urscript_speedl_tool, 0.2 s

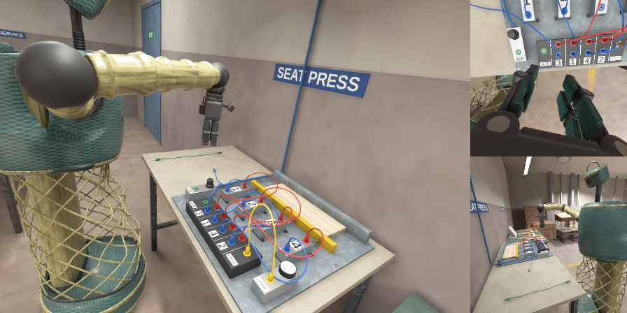R -66 284 845, -3 100 -1, 18 0 -98, 42. Base. Camera 649, 5 38 92, 99 -12 0

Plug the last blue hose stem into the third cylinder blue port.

speedl(in_tool([0.025, -0.165, -0.103, 0.07, -0.48, 0.62]), a=5)
rq_move(159)
set_base([-0.001, 0.000, 0.00])
